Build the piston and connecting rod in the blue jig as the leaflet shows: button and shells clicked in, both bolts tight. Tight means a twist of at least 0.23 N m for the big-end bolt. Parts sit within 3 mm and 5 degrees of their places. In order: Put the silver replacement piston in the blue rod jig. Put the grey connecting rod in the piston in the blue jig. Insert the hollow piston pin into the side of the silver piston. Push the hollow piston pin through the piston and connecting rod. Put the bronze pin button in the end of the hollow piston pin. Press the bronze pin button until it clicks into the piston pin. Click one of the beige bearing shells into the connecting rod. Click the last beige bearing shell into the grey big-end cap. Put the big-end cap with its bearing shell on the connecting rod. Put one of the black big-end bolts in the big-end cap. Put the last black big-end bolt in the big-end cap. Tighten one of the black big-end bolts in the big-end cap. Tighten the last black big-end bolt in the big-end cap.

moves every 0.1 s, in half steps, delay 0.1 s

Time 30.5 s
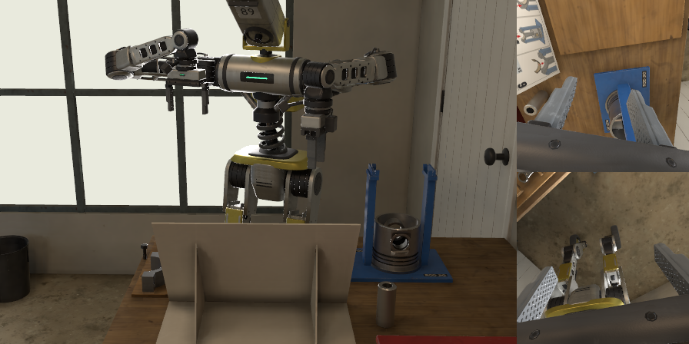C518 R445602713500600500410500543110e388571746 L533614609500600499541501591058e583562666

B500500428
B500500434
B500500441
B500500449
B500500459
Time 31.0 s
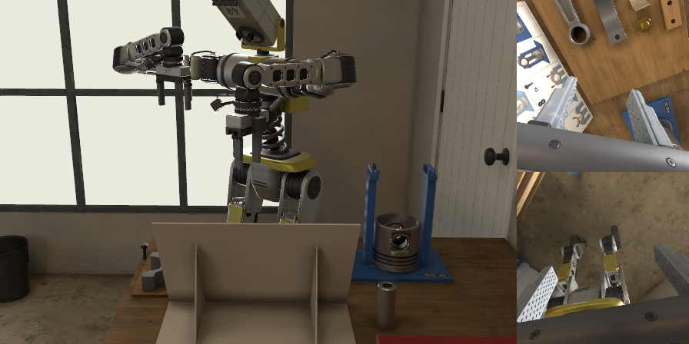C518 R433602732500600500425500566110e388571783 L489614609500600499564501577058e550562649

L503500500 B500500470
B500500482
R502498499 B502500493
L503500497 B511500499
R500500497 B526500501
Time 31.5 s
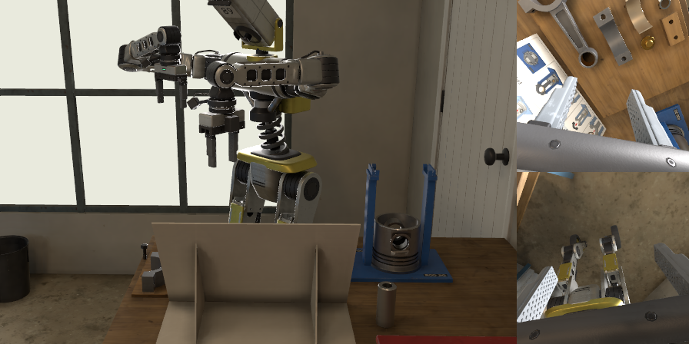C518 R431602737500600500429500570110e389571791 L480613611499600499568501573058e543562647

B540500501
L495504497 B547500500
B545500499
B533500500
B516500500
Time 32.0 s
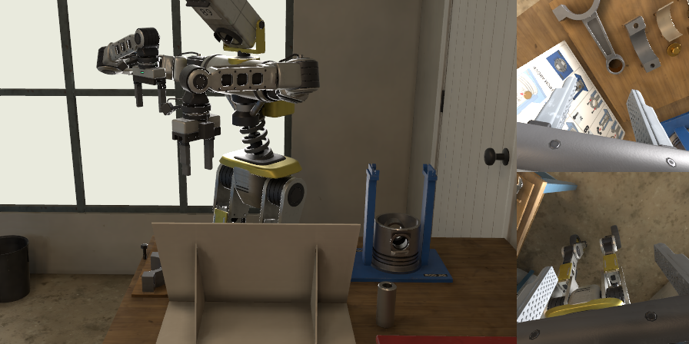C518 R415602721500600500429500570110e375571776 L464614595499600499568501573058e529562633

hold
hold
B500500500
B503500500
B505500500
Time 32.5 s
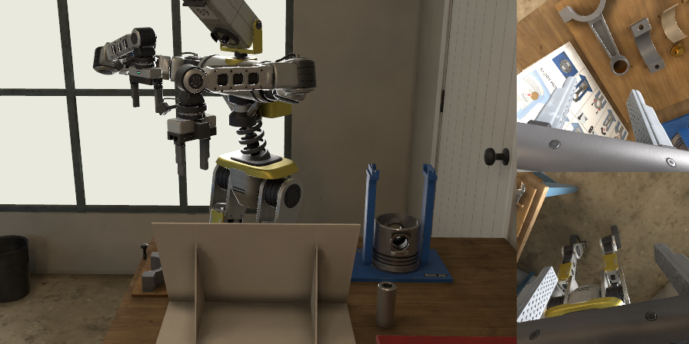C518 R414602720500600500429500570110e372571773 L463613594499600499568501573058e526562630

B505500500
B506500500
B507500500
B508500500
B508500500
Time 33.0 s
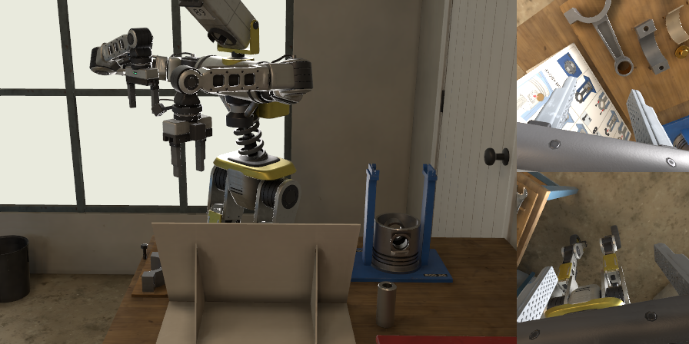C518 R412602717500600500429500570110e370571771 L461614591499600499568501573058e524562628

B508500500
B509500500
B509500500
B510500500
B510500500
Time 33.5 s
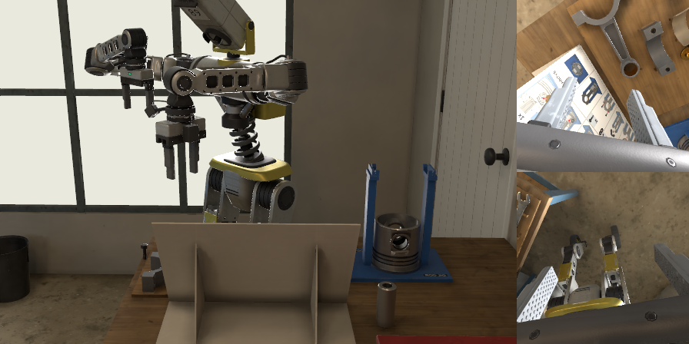C518 R408602714500600500429500570110e366571768 L457614588499600499568501573058e521562624

B510500500
B511500500
B511500500
B511500500
B510500500
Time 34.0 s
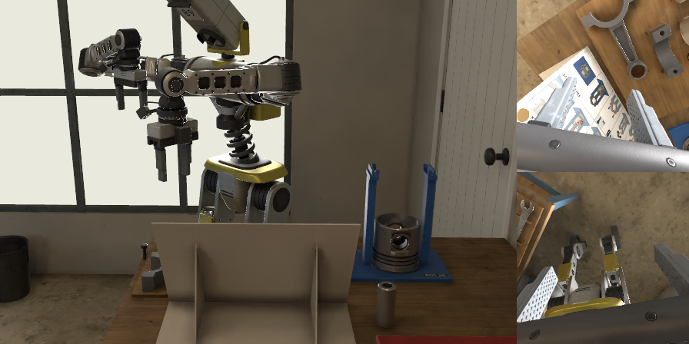C518 R404602709500600500429500570110e362571763 L453614584499600499568501573058e517562620

B510500500
B510500500
B510500500
B510500500
B509500500
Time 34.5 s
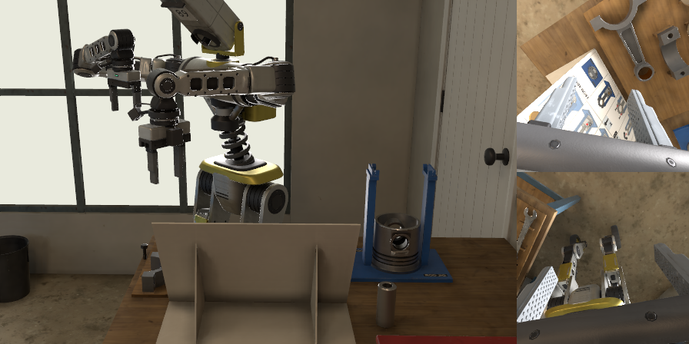C518 R400602706500600500429500570110e358571759 L449614580499600499568501573058e513562616

B508500500
B508500500
B508500501
B507500501
B505500500
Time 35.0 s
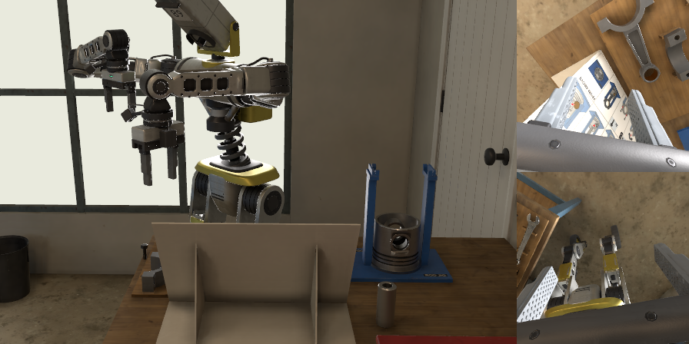C518 R397602702500600500429500570110e355571756 L446614576499600499568501573058e510562613

B504500499
B504500500
B504500500
hold
hold
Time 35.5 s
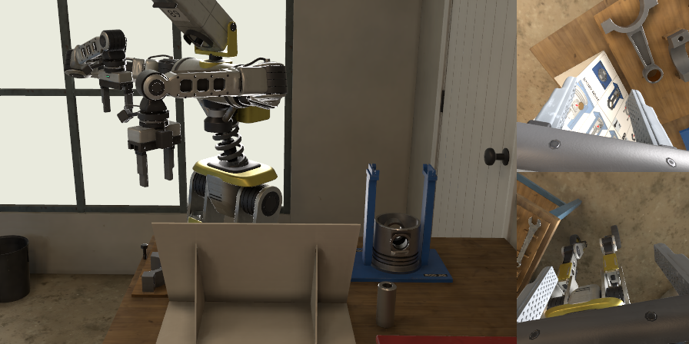C518 R395602700500600500429500570110e353571754 L445614575499600499568501573058e508562611

hold
hold
hold
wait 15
L502514506500520500503
L506532513500542500500
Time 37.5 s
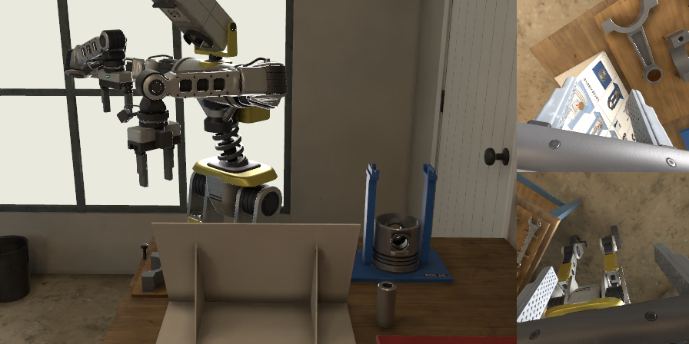C518 R396602701500600500429500570110e353571754 L445614575499600499568501573058e508562611

L509550519502564499500
L510560523502582499500
L511566528500590500500
L512568529500590500500
L514568528500590500500
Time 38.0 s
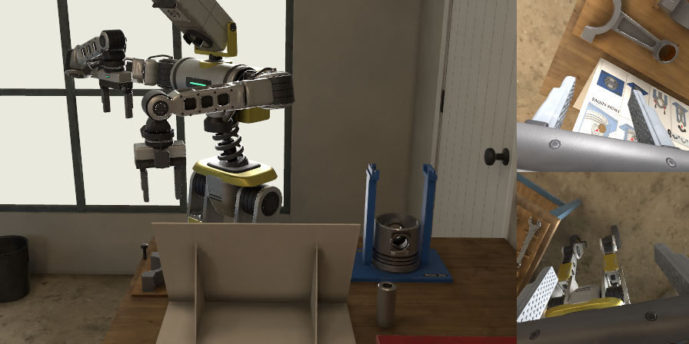C518 R395602701500600500429500570110e353571754 L447627580500600500598500519061e513568610

L514566528500590500500e518520500
L514566531500590500500e513518499
L514566531500590500500e510520499
L514566531500592500500
L515566529500592500500
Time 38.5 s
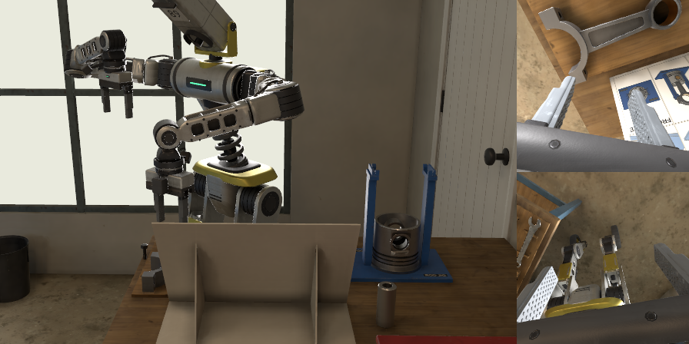C518 R396602701500600500429500570110e353571754 L451646588500600500578500438061e517575610

L515566529500590500500
L514564531498586501500
L511564525500570503500
L509560516501550502500
L504546507500526500500
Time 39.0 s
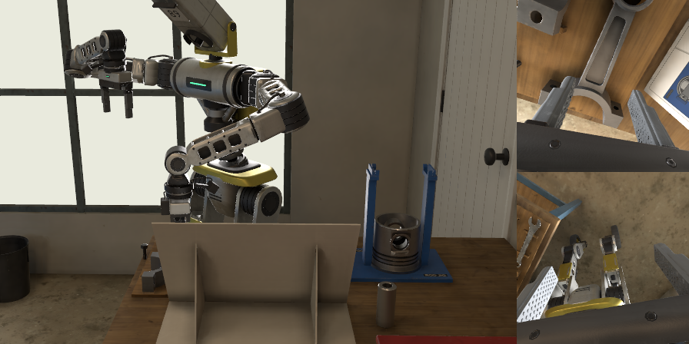C518 R396602701500600500429500570110e353571754 L454664596499600499510500400061e520581610

L501530502
L500514500
L500504500
hold
hold
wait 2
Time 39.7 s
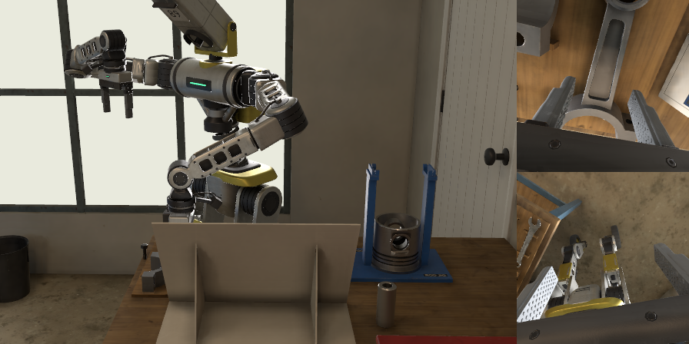C518 R396602701500600500429500570110e353571754 L455671597499600500499500400061e519584610

hold
L497498500
hold
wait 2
L503514500e490498498
L503530500502500499500e485506498
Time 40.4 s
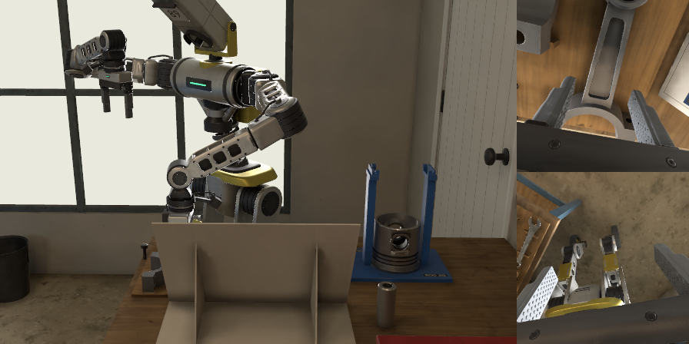C518 R396602701500600500429500570110e353571754 L455671597499600500499500400061e519584610

L502546499
L501554502
L501544502
L500528500
L500514500
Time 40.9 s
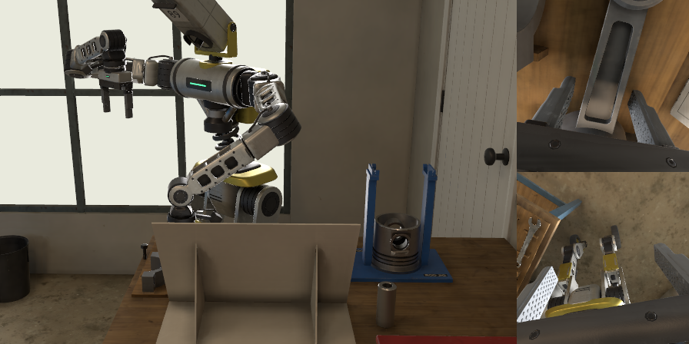C518 R396602701500600500429500570110e353571754 L455683597500600500499500400061e515588610

hold
hold
hold
L500500500500500500460
L500500500500500500460
L500500500500500500460
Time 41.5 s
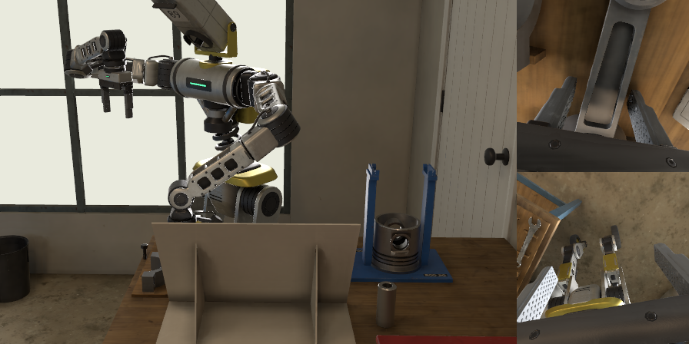C518 R396602701500600500429500570110e353571754 L455684597500600500499500400043e514589610

L500500500500500500490
L500500500500500500490
L500500500500500500490
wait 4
L500484500
L500466500
L498432501
L498404510
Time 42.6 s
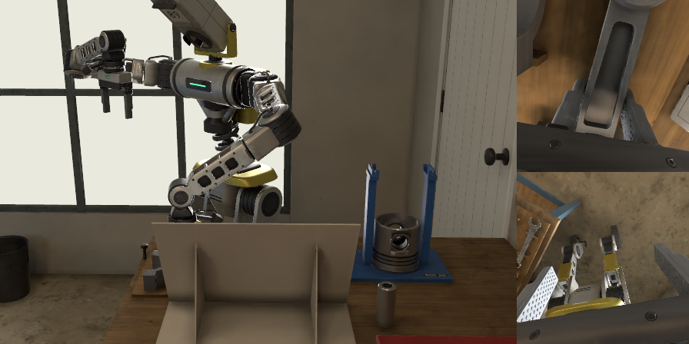C518 R395602700500600500429500570110e353571754 L456681597502600501499501400038e515588610

L515396532
L532416555
L542436569e564480516
L546446574e562486523
Re502498499 L543448574e557488522
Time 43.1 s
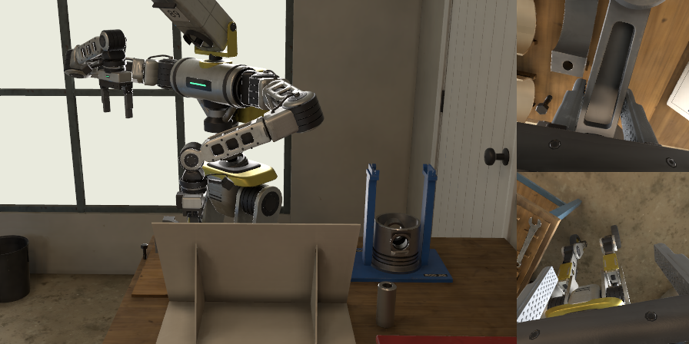C518 R396602700500600500429500570110e353571754 L464662610501600500499500400038e529581612

L539452566e552494523
L529462549e538500520
L518472530e523498514
L508482515e512498508
L501486507e505500503
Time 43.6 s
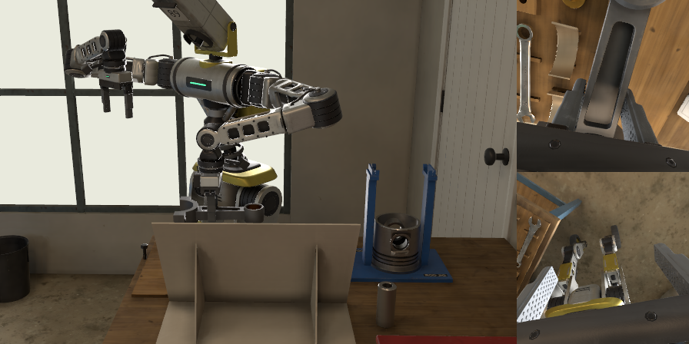C518 R396602700500600500429500570110e353571754 L472654623501600500499500400038e541580617

Le500498500
hold
hold
B500500505
B500500515
L500490500500500503500 B500500526
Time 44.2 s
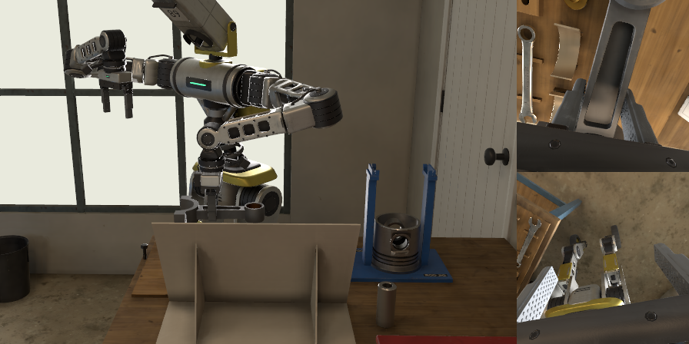C518 R396602700500600500428500570110e353571754 L472654623501600500499500400038e542580618

B500500535
L501490502 B500500544
R501500502 L501488502 B500500553
B500500561
L501488502 B500500567
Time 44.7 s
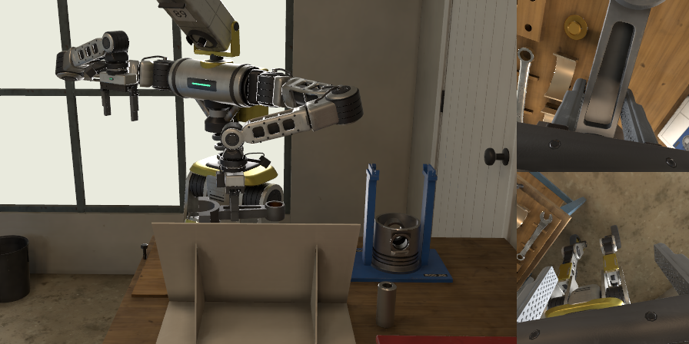C518 R401602689500600500419500559110e351571736 L488654624500600500513500401038e558580629

R500500500 B500500572
B500500576
B500500578
B500500579
B500500578
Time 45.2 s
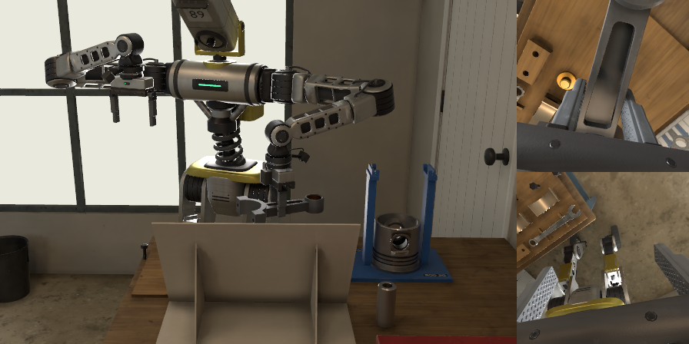C518 R416602670500600500406500534110e355571701 L518654632500600500540500408038e583580656

B500500576
B500500573
B500500569
B500500563
B500500555
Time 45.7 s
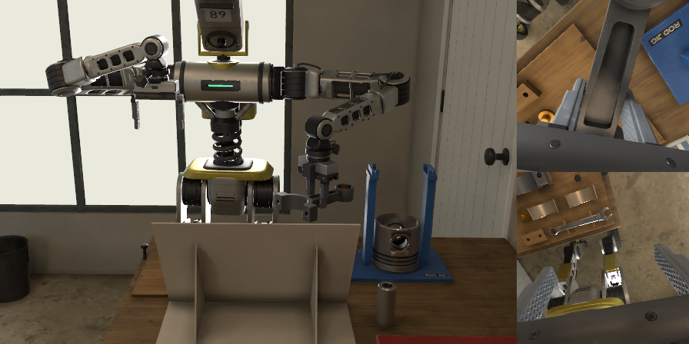C518 R436602655500600500400500506110e368571668 L544654648500600500565500424038e600580689

B500500547
R497500503 B500500538
B500500528
B500500518
R496498501 L496488498
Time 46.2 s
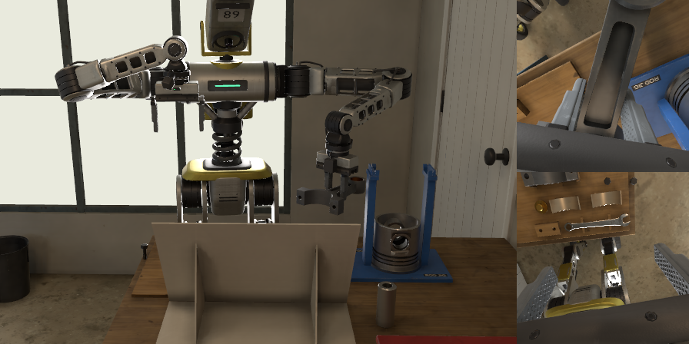C518 R449602650500600500401500489110e381571650 L557654661500600500577500436038e605580712

hold
hold
hold
hold
hold
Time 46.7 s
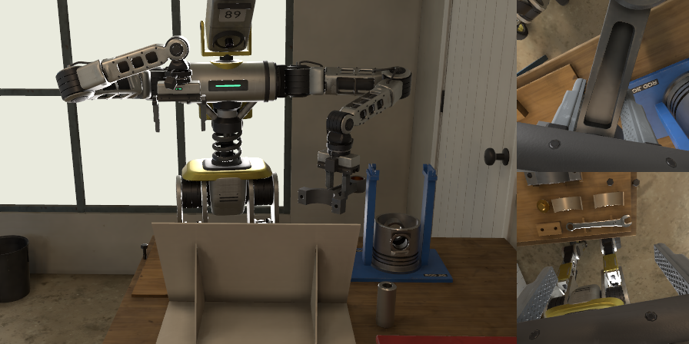C518 R449602650500600500401500488110e381571650 L558654661500600500577500436038e605580712

Le500512506
Le499522508
Le502524509
Le502524509
Le502524509
Le502524509
Le502524509
Le502524509
Le502524509
Le502524509
Le502524509
Le502524509
Le502524509
Le502524509
Le502524509
Le502526509
Re499500498 Le497596527
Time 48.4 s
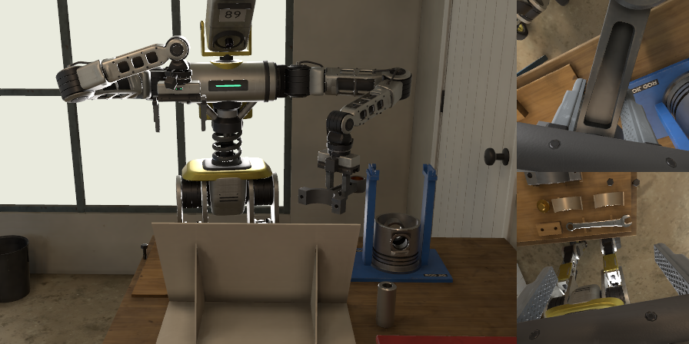C518 R449602650500600500401500488110e381571650 L558654661500600500577500436038e605581712

Le470704548
Le464706553
Le456700559
Le447698570
Le443680574
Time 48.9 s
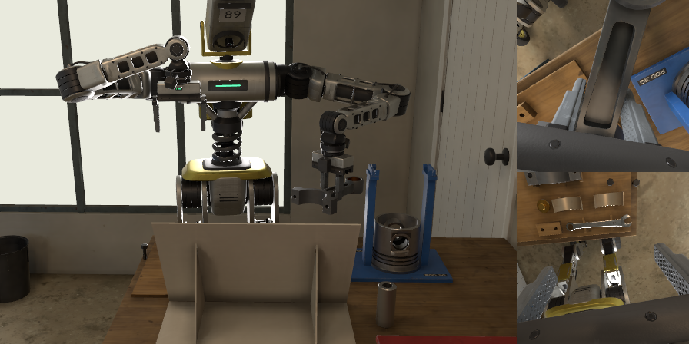C518 R449602650500600500401500488110e381571650 L552653659501600500570499429038e602600710

hold
hold
hold
hold
hold
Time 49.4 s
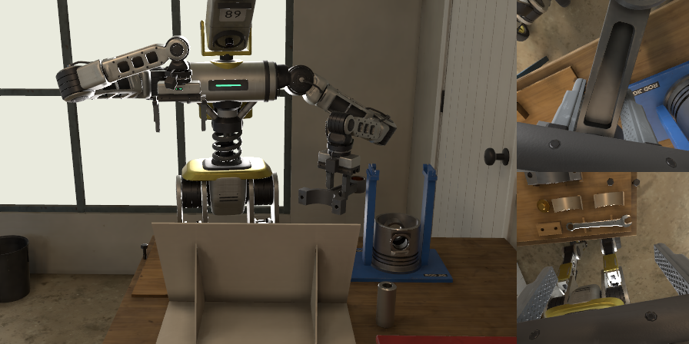C518 R450602650500600500401500488110e381571650 L558655662500600501577501437038e596618720

L513476494486496505500e521466527
L530470498477492510500e536438562
L538466498474490510500e531430569
L533466495473492508500e508466567
L533464492473492508500e484512564
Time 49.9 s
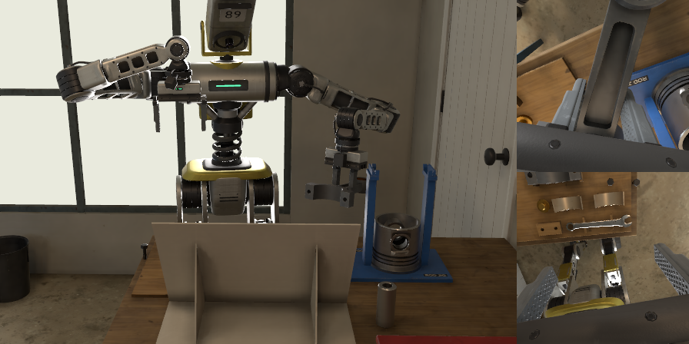C518 R450602650500600500401500488110e381571650 L563651661494599488580497440038e601609730

L539464493471490509500
L552454489458484513500
L563444487448480516500
L568436483441478520500
L565432475436476521500
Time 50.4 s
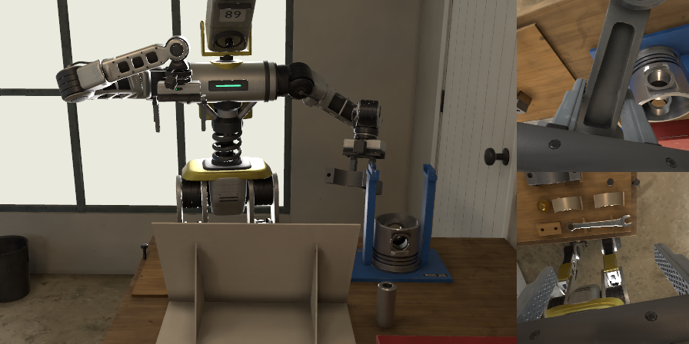C518 R449602650500600500401500488110e381571650 L575643659486588454587489452038e589621751

L557428468433474521500
L546426465432474522500
L534426460433476524500
L526424454433476524500
L518426450436478521500
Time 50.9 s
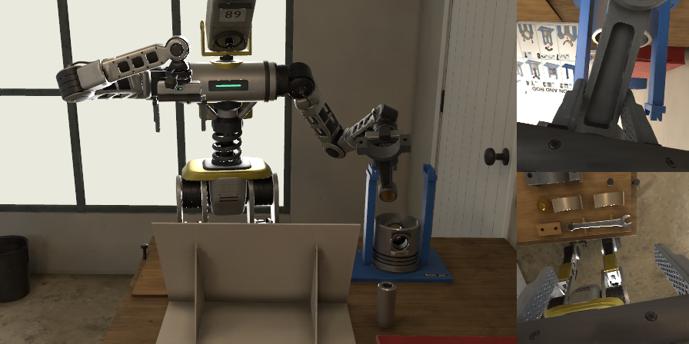C518 R449602650500600500401500488110e381571650 L589627650487543410598489481038e566640754

L511432445442480519500
L503446436458486513500
L498462425477494507500
L494474420
L494478426
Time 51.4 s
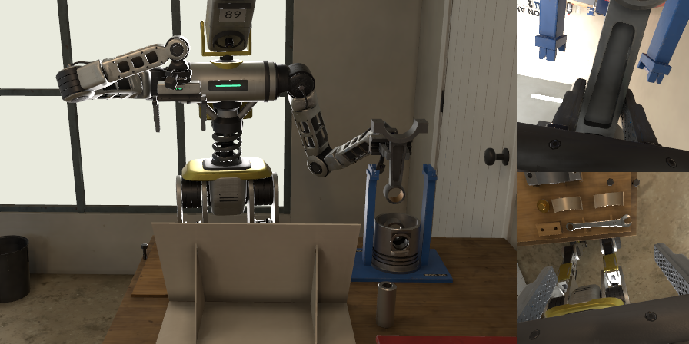C518 R449602650500600500401500488110e381571650 L593615633499501400600500499038e555650738

L494480444
L494480463
L494482481
hold
hold
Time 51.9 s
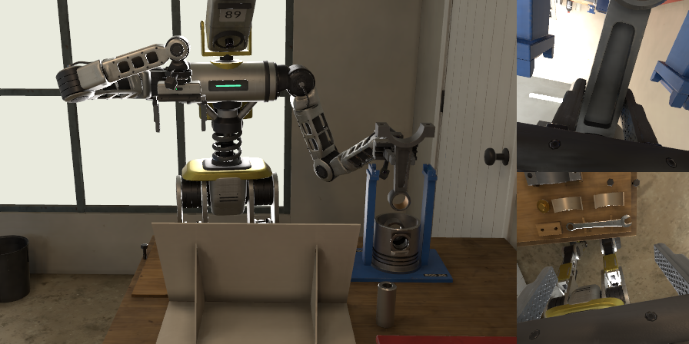C518 R449602650500600500401500488110e381571650 L593614619499501400600500499038e559650727

hold
hold
hold
L497488503
L495486504494500500500
L495486504
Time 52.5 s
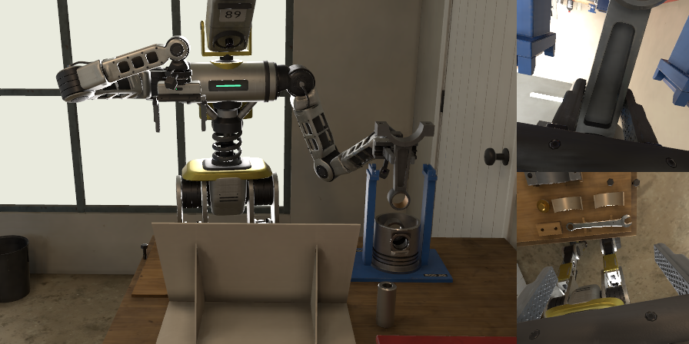C518 R449602650500600500401500488110e381571650 L592613619499500400600500499038e559650727

hold
hold
hold
L497500497
L496510493
L496524490
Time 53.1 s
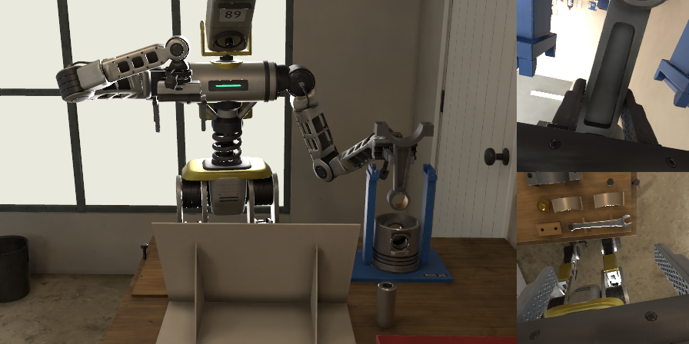C518 R449602650500600500401500488110e381571650 L592614619499499400600500499038e559650727

L499534490497498500500
L500544494
L499546498497500500500
L498542501
L497544503e480506504
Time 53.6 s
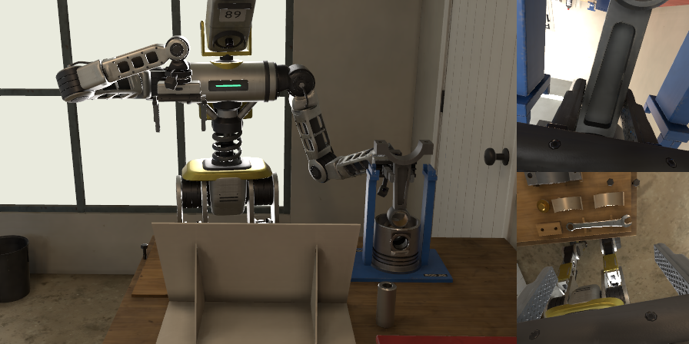C518 R449602650500600500401500488110e381571650 L592626617499498400600500499038e555651728

L498534501e480506499
L498522501
L497518503
L498512501
L498506501
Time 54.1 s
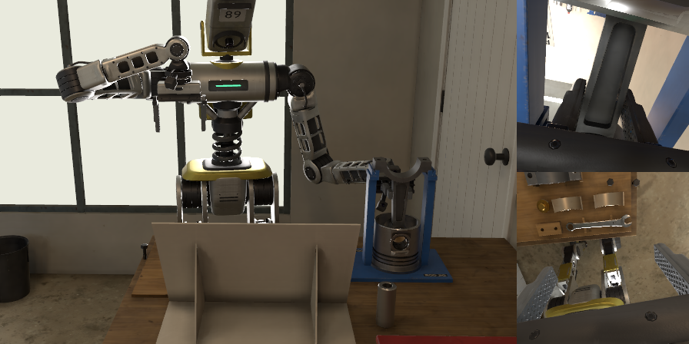C518 R449602650500600500401500488110e381571650 L592637617499499400600500499038e551652729

hold
hold
hold
L498498501500500500520
hold
hold
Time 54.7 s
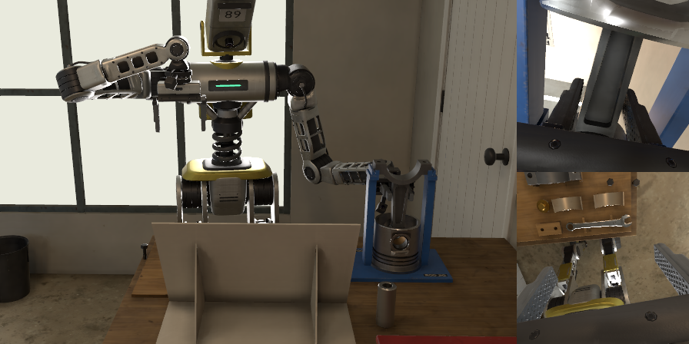C518 R449602650500600500401500488110e381571650 L592636617499498400600500499058e550652728

L498510501
hold
hold
hold
hold
hold
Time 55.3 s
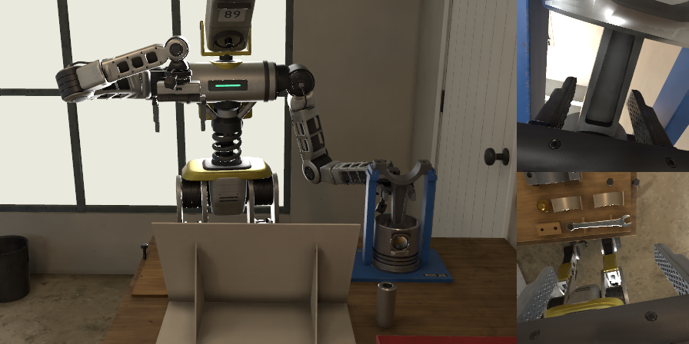C518 R449602650500600500401500488110e381571650 L592638617499498400600500499058e550653729

hold
L502504499
hold
L502502499
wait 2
L500500524
